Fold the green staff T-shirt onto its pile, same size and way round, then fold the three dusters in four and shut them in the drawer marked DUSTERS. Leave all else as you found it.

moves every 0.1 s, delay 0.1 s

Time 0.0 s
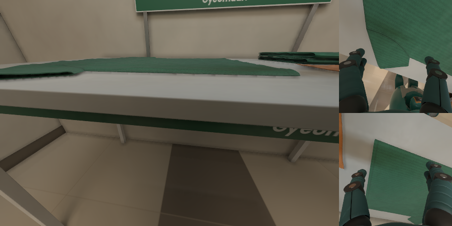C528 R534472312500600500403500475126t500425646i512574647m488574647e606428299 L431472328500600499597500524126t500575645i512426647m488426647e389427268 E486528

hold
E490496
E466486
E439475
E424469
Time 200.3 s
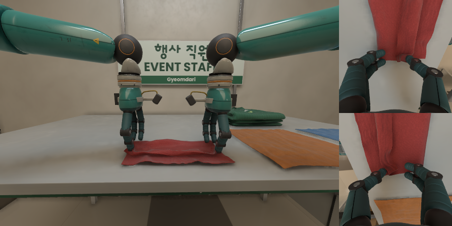C508 R529532324500600504500496600040t500471646i512528647m488528647e598467293 L471532327500600504500504400045t500531646i512470647m488470647e402468297 E500509

hold
Rt500499500i500501500m500501500
R499500500498500500500 L501501500498500500500
R498500500496500500500t500499500m500502500 L502501500496500500500t500501500i500499500m500499500
R498500500495500500500t500499500i500501500 L502501500495500500500
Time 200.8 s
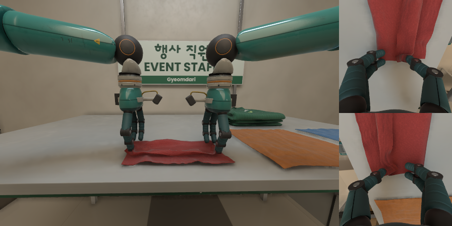C508 R528532324500600501500499600041t500470646i512529647m488529647e597467294 L471532327500600501500501400045t500532646i512470647m488469647e403468298 E500509

R498500500494500500500t500498500i500502500m500502500 L503501499494500500500i500498500m500499500
R497500500492500500500 L503501498492500500500m500499500e509499504
R497500499491500500500t500497500i500504500m500503500 L504501497491500500500t500502500i500498500m500498500
R497500498489500500500i500503500 L504501497489500500500
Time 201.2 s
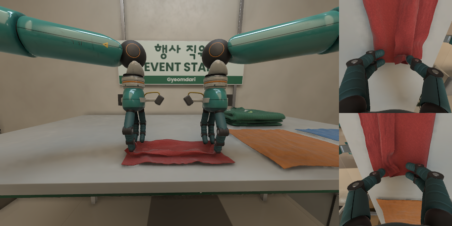C508 R527532323500599490500510599045t500468646i512531647m488531647e594468295 L473533326500599490500490401047t500533646i512468647m488468647e406469299 E500509

R497501496489500500500t500498500 L504501496489500500500
R498501495492500500500 L503501494492500500500
R498501493 L502501491496500500500
R499501491499500500500 L502501488
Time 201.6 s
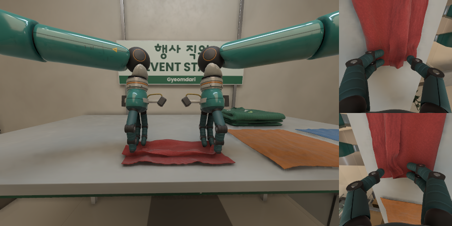C508 R529530321500598478499522598049t500467645i512533647m488532647e594467297 L477531322500597478502478403050t500534646i512467647m488467647e412468299 E500509

R499501489 L501501486
R500500488 L501500486
R500500488e504496498 L500500487
R500500489 L500500487
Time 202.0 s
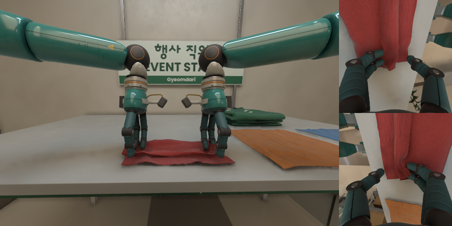C508 R526533315500598478500522598049t500467645i512533647m488532647e593469296 L475534316500598478500478402050t500534646i512467647m488467647e407471299 E500509

R500499489 L500500487
R500499489 L500499487
R500500488 L500500487
R500500488 L500500487
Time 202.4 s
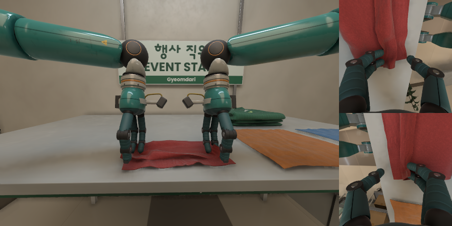C508 R526533311500598478500522598049t500467645i512533647m488532647e595468295 L475533311500598478501478402050t500534646i512467647m488467647e405470299 E500509

R500500488 L500500487
R500500488 L501499487
R500500488 L501500486
R500500487 L500500485
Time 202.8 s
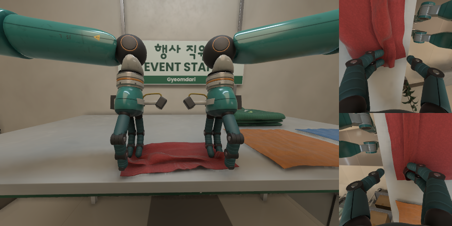C508 R526533306500598478500522598049t500467645i512533647m488532647e597468294 L475533305500598478500478402050t500534646i512467647m488467647e403470298 E500509

R500500486 L499500485
R500499486 L500500486e496496498
R500499488 L500500487
R500500491 L500499490
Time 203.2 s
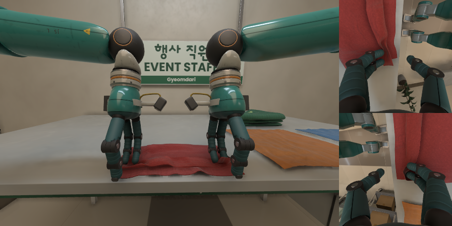C508 R526532300500598478500522598049t500467645i512533647m488532647e598468293 L475533299500598478501478402050t500534646i512467647m488467647e402470297 E500509

R500500493 L500500493
R500497495 L500497495
R500494496 L500493496
R500491497 L500490497
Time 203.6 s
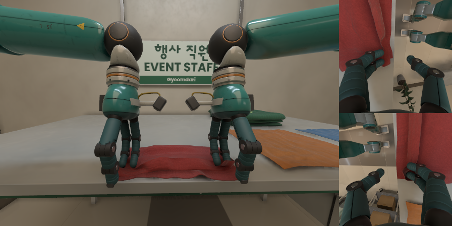C508 R529529297500598478499522598049t500467645i512533647m488532647e602465293 L478529296500597478502478403050t500534646i512467647m488467647e405466295 E500509

R500490497 L500490498
R500490498 L500490499
R500490499 L500490499
R500491499 L500490499
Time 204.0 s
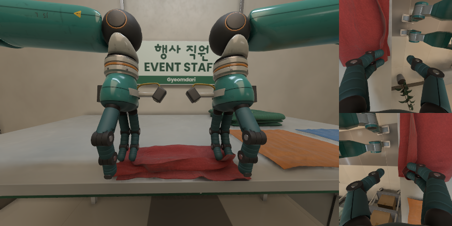C508 R526527296500598478500522598049t500467645i512533647m488532647e599465292 L475527296500598478501478402050t500534646i512467647m488467647e401467297 E500509

R500492500 L500492500
R500494500 L500494500
R500496500 L500495500
R500498500
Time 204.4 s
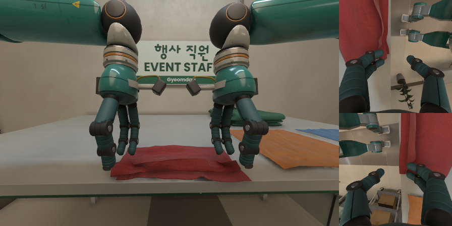C508 R526524296500598478500522598049t500467645i512533647m488532647e599464292 L474525296500597478501478403050t500534646i512467647m488467647e401465296 E500509

R500499500 L501499500
hold
hold
hold
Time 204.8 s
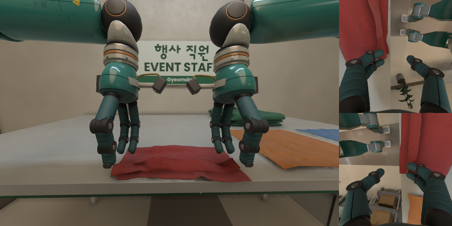C508 R526524296500597478500522597049t500467645i512533647m488532647e599464292 L475524296500597478501478403050t500534646i512467647m488467647e401465297 E500509

hold
hold
hold
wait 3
R504501504503500500500
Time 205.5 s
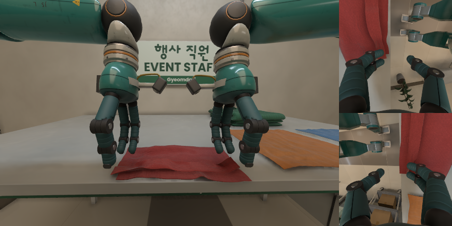C508 R526524296500597478500522597049t500467645i512533647m488532647e599464292 L475524296500597478501478403050t500534646i512467647m488467647e401465297 E500509

R508502508506500500500
R510504509509500500500
R510508510511499500500
R508512509510500500500e509500494
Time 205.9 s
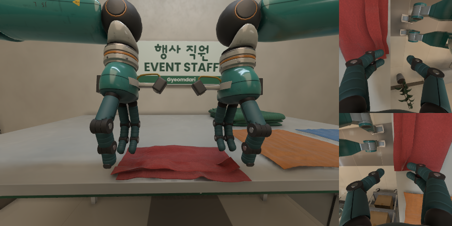C508 R530526300500600490499510599049t500466645i512533647m488532647e603464289 L475524296500597478501478403050t500534646i512467647m488467647e401465297 E500509

R505514506508500500500e506501496
R502514503506500500500
R501512502504500500500
R500508500502500500500
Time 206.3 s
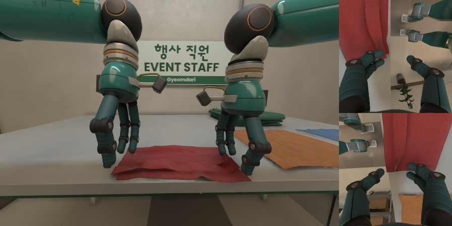C508 R531532302500600499500501600049t500466645i512533647m488532647e604465288 L475524296500597478501478403050t500534646i512467647m488467647e401465297 E500509

hold
R500500500
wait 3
Rt500502500i500498500m500498500
R499500500t500507499i500494499m500494499
Rt500503500i500498500m500498500
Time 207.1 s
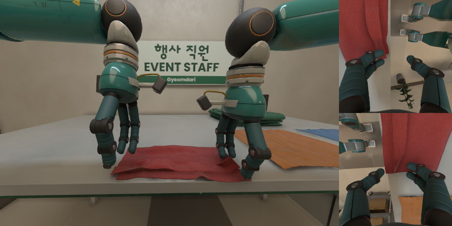C508 R531533302500600500500500600045t500469645i512531647m488531647e604465288 L475524296500597478501478403050t500534646i512467647m488467647e401465297 E500509

Rt500500501
Rt500499500i500501500m500501500
Rt500504499i500497499m500497499
Rt500504500i500497500m500497500
R499500500t500504500i500496500m500496500
Rt500504499i500497500m500497500
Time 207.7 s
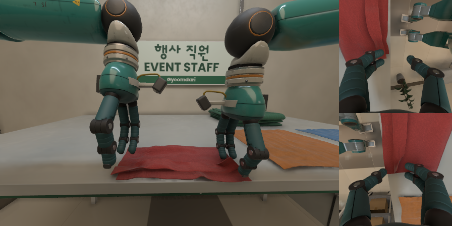C508 R531533302500600500500500600037t500473645i512527646m488527646e604465289 L475524296500597478501478403050t500534646i512467647m488467647e401465297 E500509

Rt500513496i500490498m500490498
Rt500503500i500496500m500496500
Rt500504500i500496500m500496500
R499500500t500498502i500500501m500500501
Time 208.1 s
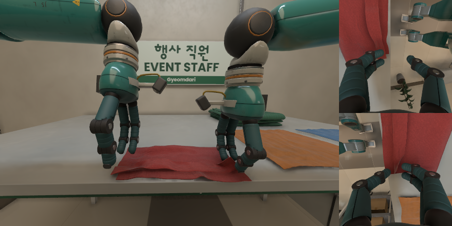C508 R531533302500600500500500600024t500480644i512521646m488521646e604465289 L475524296500597478501478403050t500534646i512467647m488467647e401465297 E500509

Rt500502500i500498500m500498500
Rt500510497i500491498m500491498
Rt500501500i500499500m500499500
R499500500t500506499i500494499m500495499
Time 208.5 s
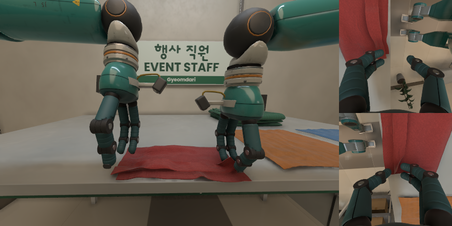C508 R531533302500600500500500600014t500485643i512516645m488516645e604466289 L475524296500597478501478403050t500534646i512467647m488467647e401465297 E500509

Rt500497502i500501501m500501501
Rt500506499i500495499m500495499
Rt500497502i500501501m500500501
Rt500503500i500497500m500498500
Rt500499501i500500501m500500501
R499500500t500505498i500497499m500497499
Rt500511495i500492497m500491497
